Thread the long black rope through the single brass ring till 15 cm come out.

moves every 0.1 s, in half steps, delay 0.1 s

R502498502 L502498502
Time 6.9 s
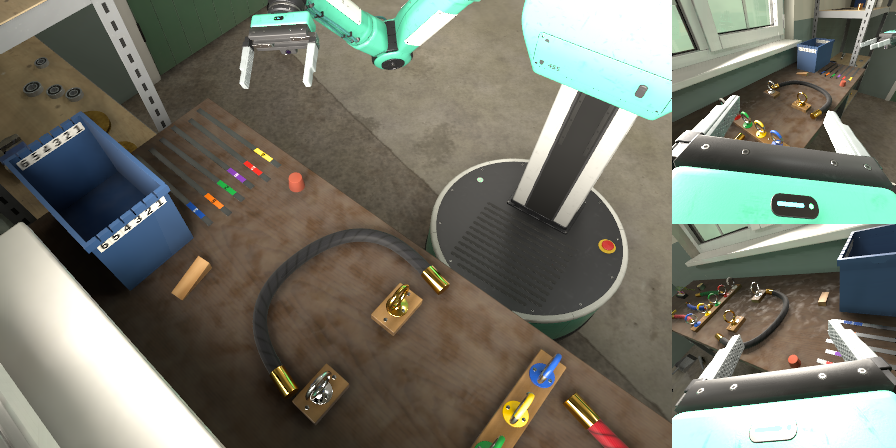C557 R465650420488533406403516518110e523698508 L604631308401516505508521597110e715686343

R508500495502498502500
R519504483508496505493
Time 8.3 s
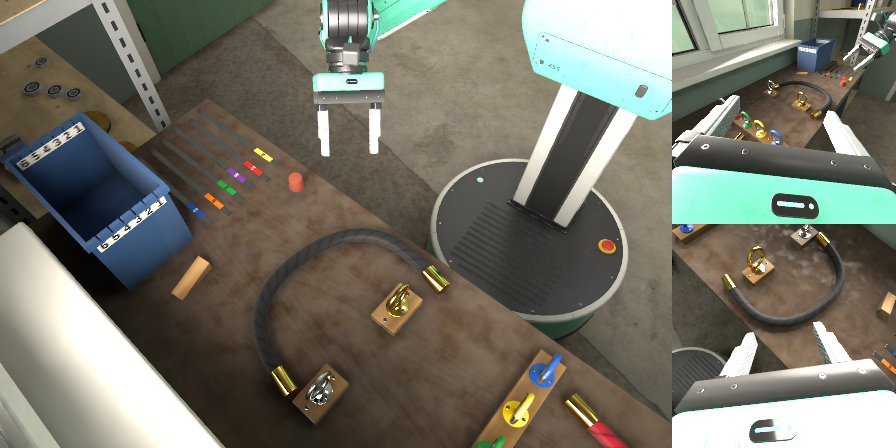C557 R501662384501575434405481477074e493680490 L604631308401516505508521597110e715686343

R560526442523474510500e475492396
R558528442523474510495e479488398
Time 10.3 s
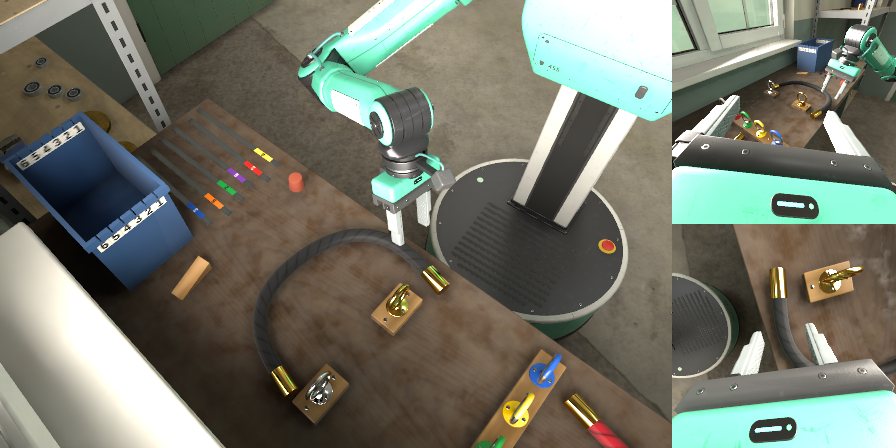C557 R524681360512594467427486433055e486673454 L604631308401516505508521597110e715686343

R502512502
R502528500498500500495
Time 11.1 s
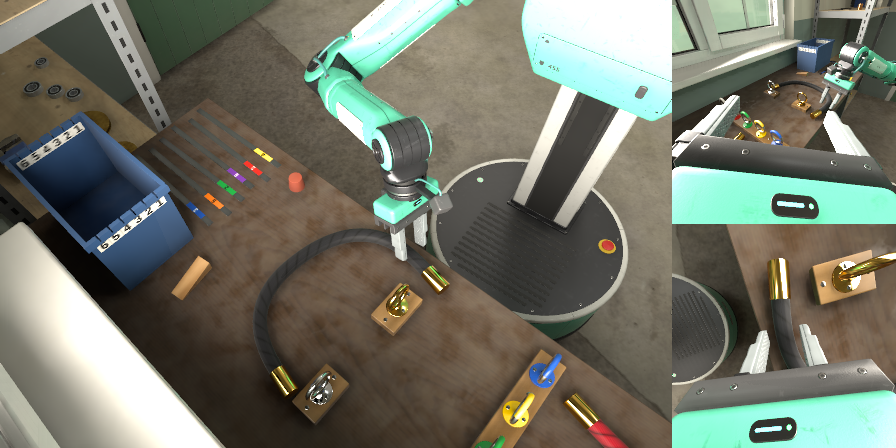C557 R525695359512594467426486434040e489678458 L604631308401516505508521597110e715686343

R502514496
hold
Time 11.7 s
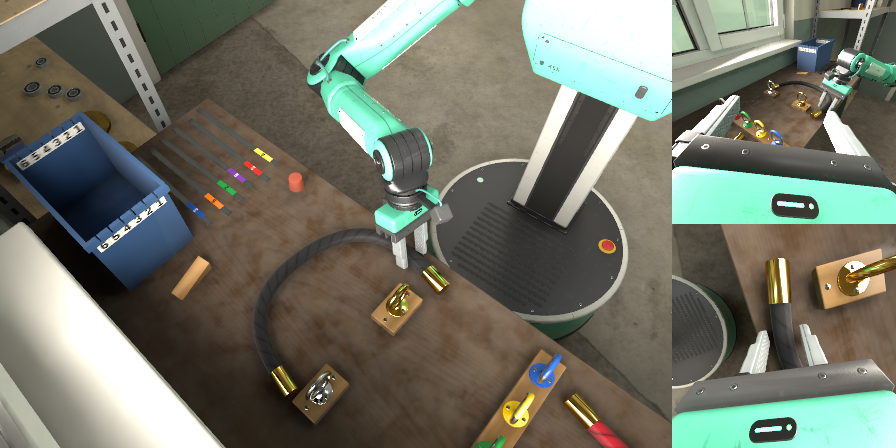C557 R526699357512593467426486434024e490679458 L604631308401516505508521597110e715686343

hold
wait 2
R500482502
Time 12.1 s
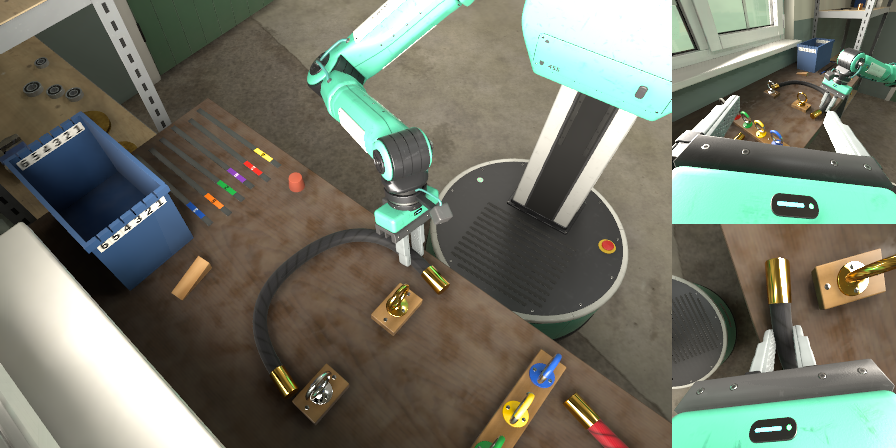C557 R526699357512593467426486434023e490679458 L604631308401516505508521597110e715686343

R500466502498496498500
R494448500494492496500
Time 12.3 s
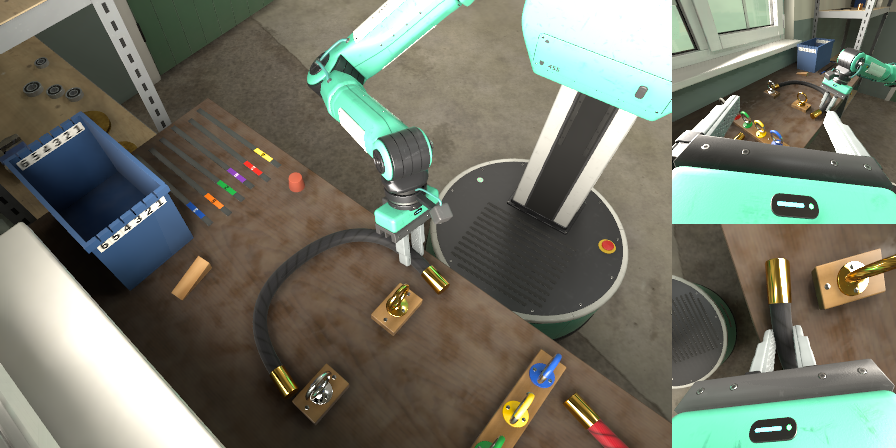C557 R526697357512593467426486434023e489678458 L604631308401516505508521597110e715686343

R484440497492490493500e488484495
R463454489493490491500
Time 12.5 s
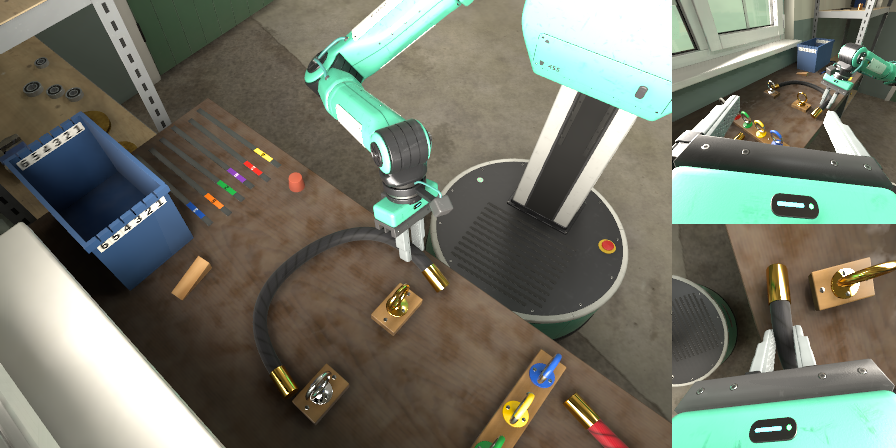C557 R525693357514593466428486432023e489677458 L604631308401516505508521597110e715686343

R441478484493490491500
R427490483492490493500
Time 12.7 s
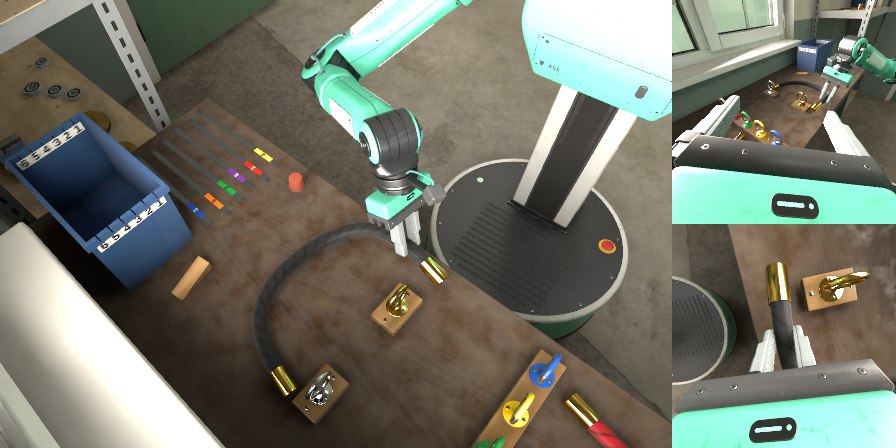C557 R522688356518591464430486430023e487675457 L604631308401516505508521597110e715686343

R425494483490490493500
R431496483492492493500
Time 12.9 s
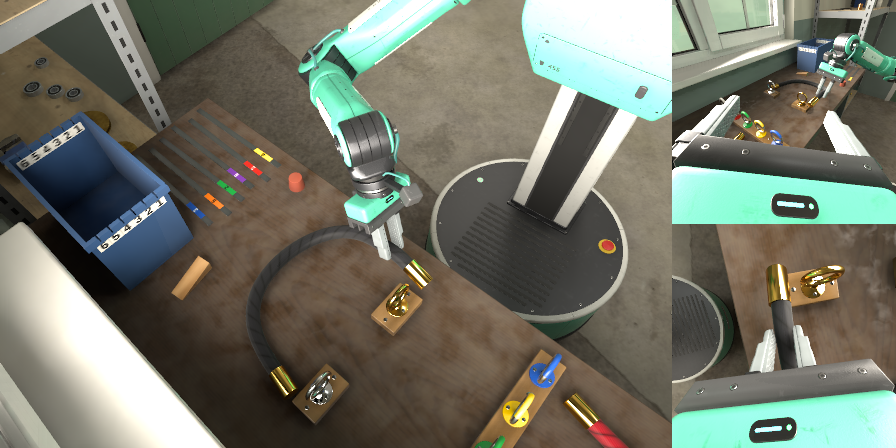C557 R512687353523590462433486427023e485673460 L604631308401516505508521597110e715686343

R435496483492492495500
R449496486494494498500
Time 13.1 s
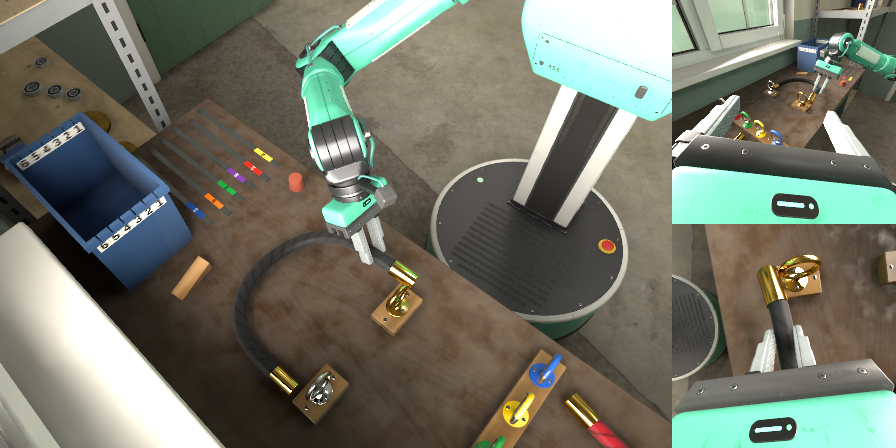C557 R506687352526588461434486426023e485672460 L604631308401516505508521597110e715686343

R464496493496496498500
R484498499
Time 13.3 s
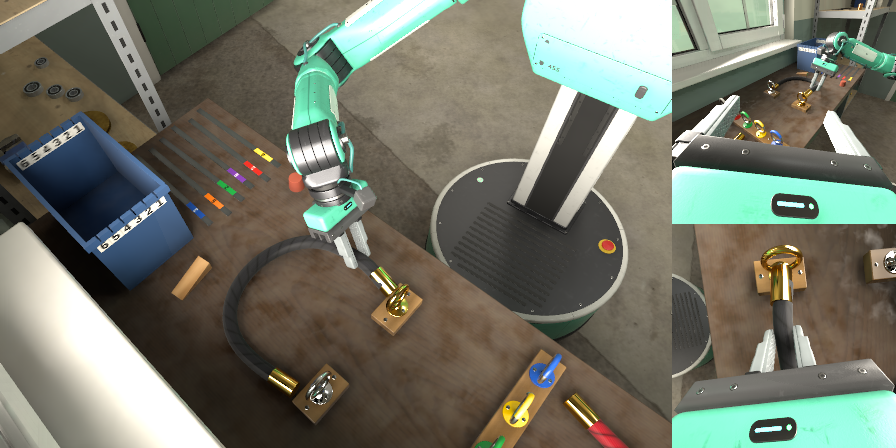C557 R500687350528587459436485424023e484671460 L604631308401516505508521597110e715686343

hold
R500498500
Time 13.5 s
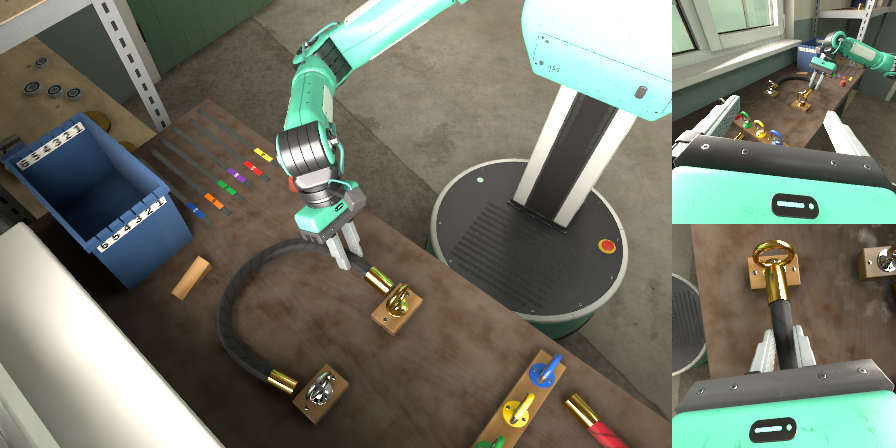C557 R498687349529587459437485424023e484670460 L604631308401516505508521597110e715686343

hold
hold
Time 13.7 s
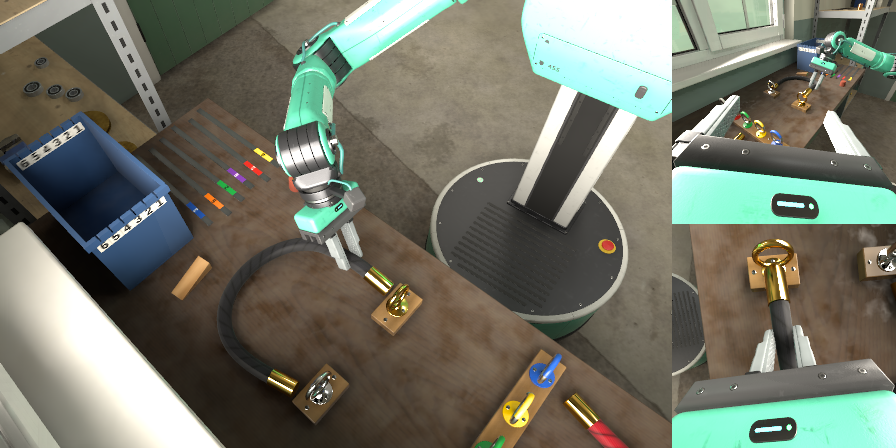C557 R498687349529587459437485424023e484670459 L604631308401516505508521597110e715686343

hold
hold
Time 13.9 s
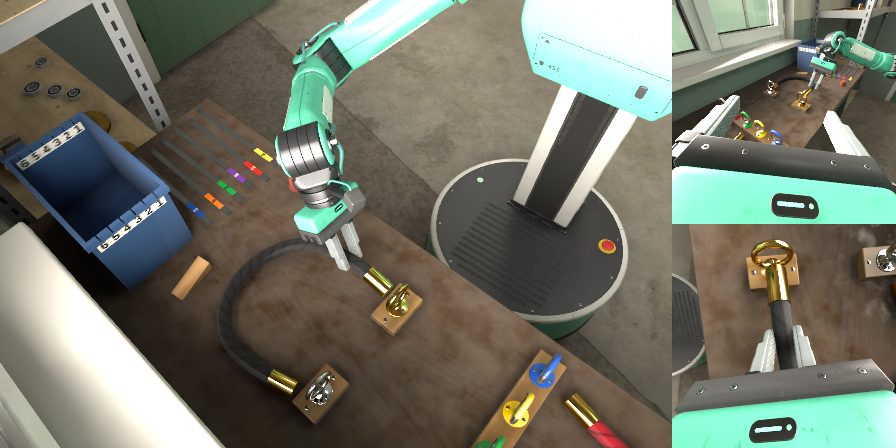C557 R498687349529587459437485424023e484670459 L604631308401516505508521597110e715686343

hold
hold
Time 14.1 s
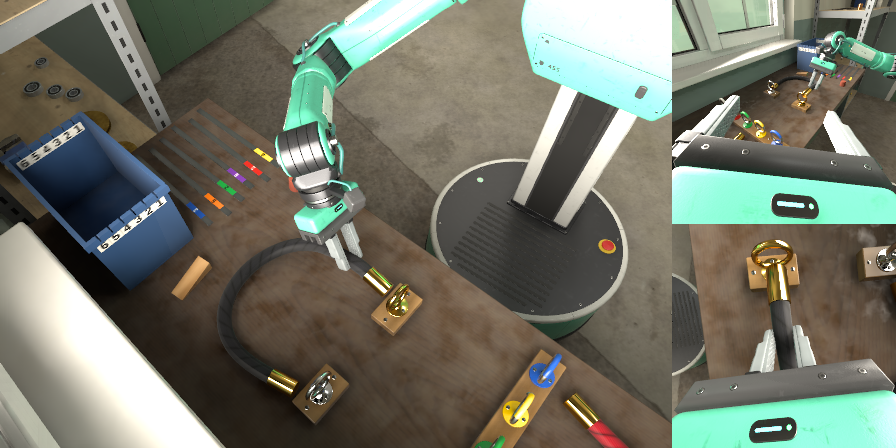C557 R498687349529587459437485424023e484670459 L604631308401516505508521597110e715686343

hold
hold
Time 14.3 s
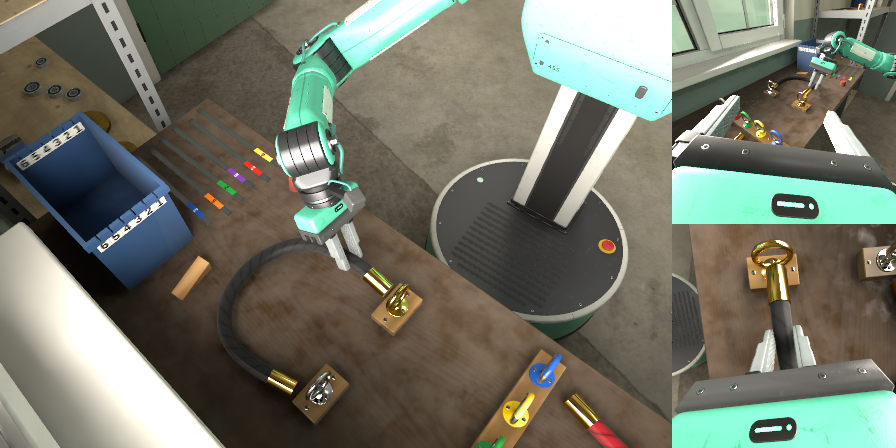C557 R498687349529587459437485424023e484670459 L604631308401516505508521597110e715686343

R512498495
R523496488
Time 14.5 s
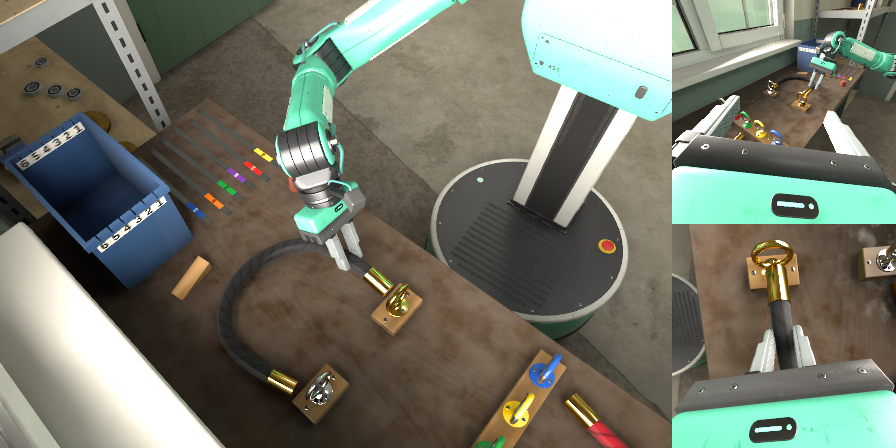C557 R498687349529587459437485424023e484670459 L604631308401516505508521597110e715686343

R525498484
R521500481
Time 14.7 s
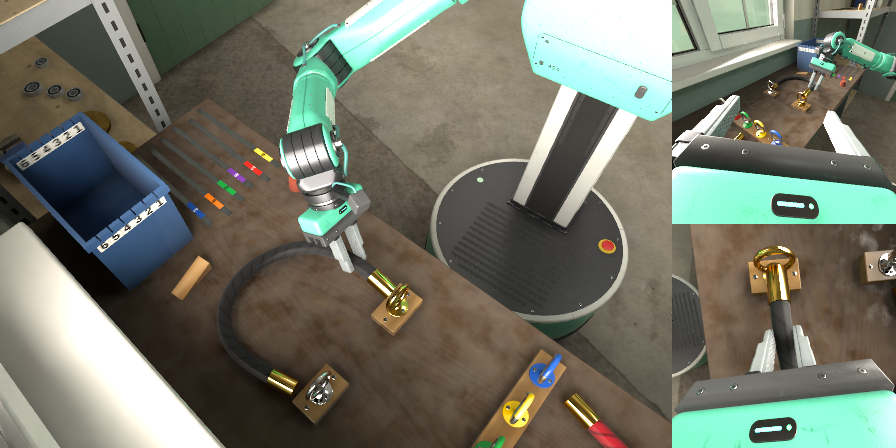C557 R501687347529587459437485424023e484671457 L604631308401516505508521597110e715686343

R521502481
R526502478e514512473
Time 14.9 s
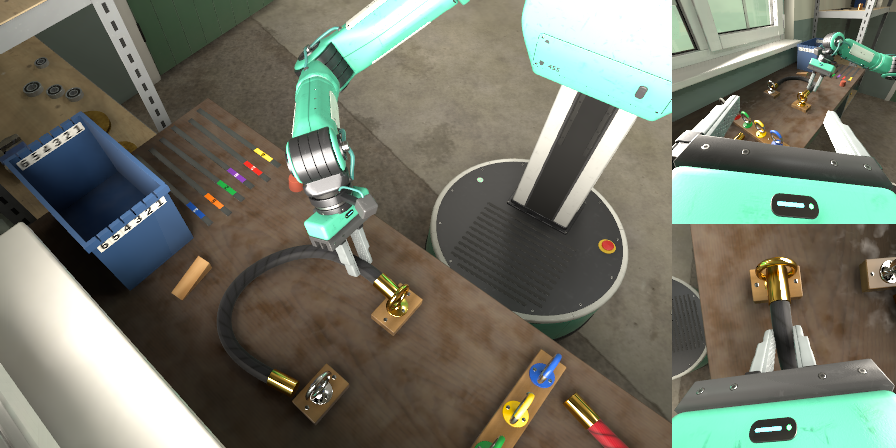C557 R503687345529587459437485424023e485671455 L604631308401516505508521597110e715686343

R534504470
R543504463
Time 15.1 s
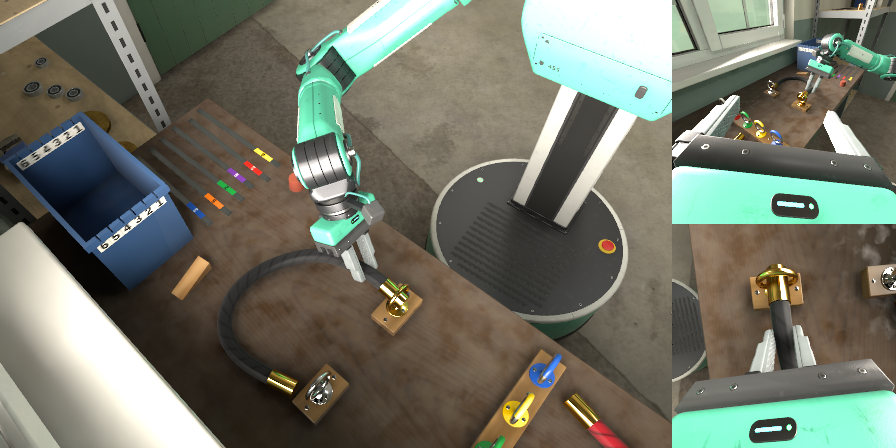C557 R505688343529587459437485424023e486672453 L604631308401516505508521597110e715686343

R541504465
R532502472498500500500
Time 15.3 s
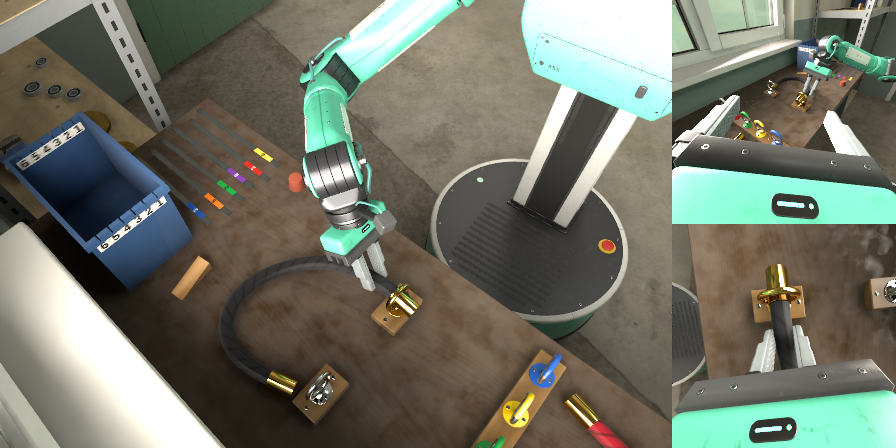C557 R511688338529587459437485424023e489673447 L604631308401516505508521597110e715686343

R517502485
hold
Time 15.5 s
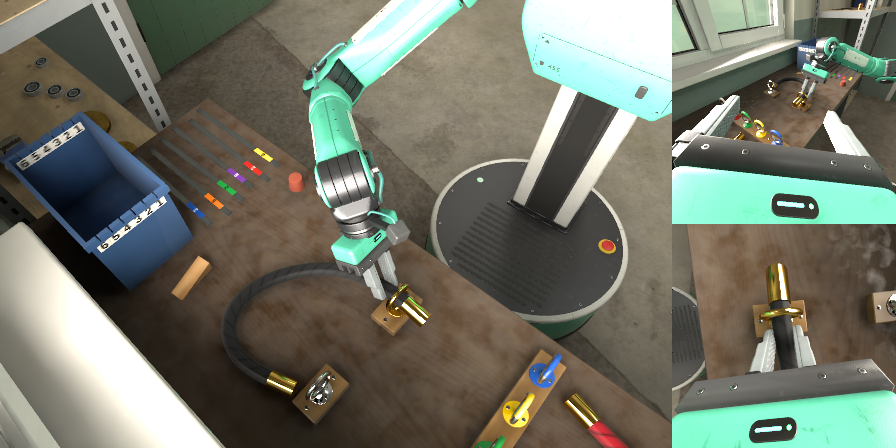C557 R514689335529587459437485424023e490674445 L604631308401516505508521597110e715686343

hold
hold
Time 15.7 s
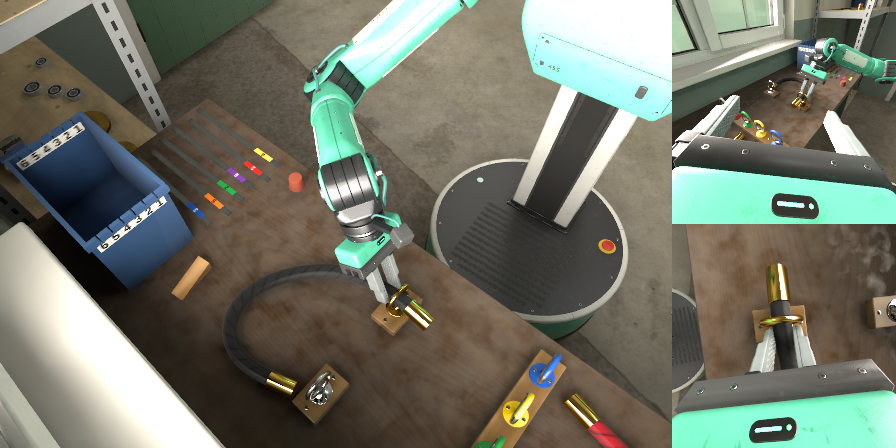C557 R514689335529586459437485424023e490674445 L604631308401516505508521597110e715686343

hold
hold
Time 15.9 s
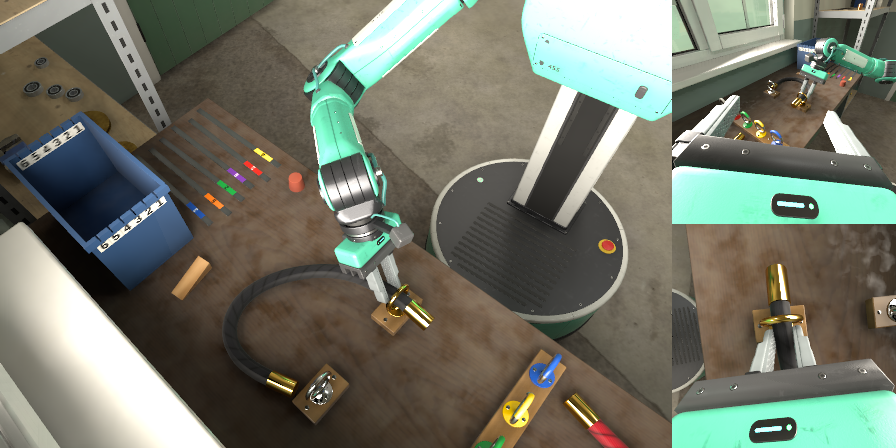C557 R514689335529586459437485424023e490674445 L604631308401516505508521597110e715686343

hold
R500498502500500500533
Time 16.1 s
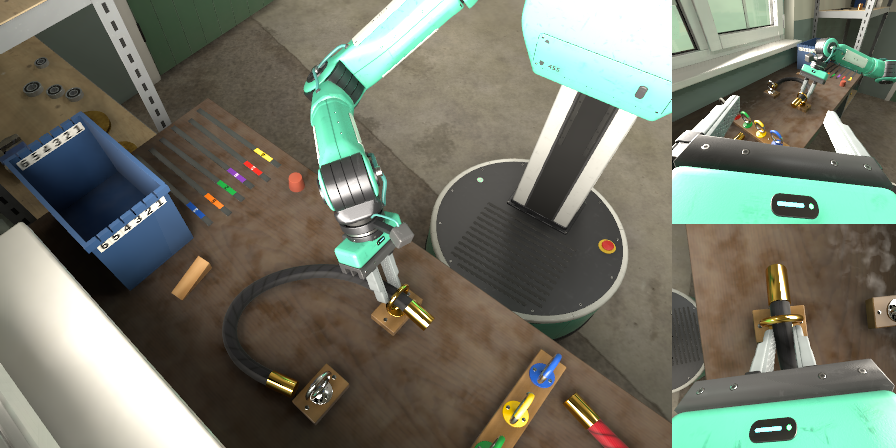C557 R514689335529586459437485424023e490674445 L604631308401516505508521597110e715686343

hold
hold
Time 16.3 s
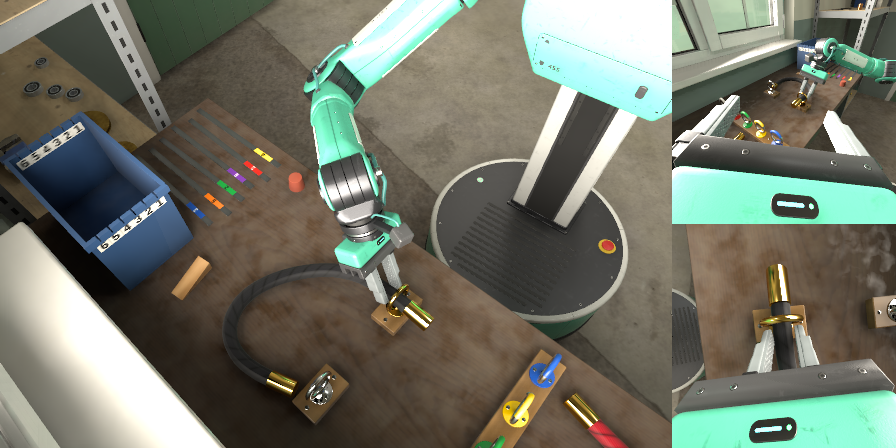C557 R514689335529587459437485424049e490674445 L604631308401516505508521597110e715686343

R502498502
hold
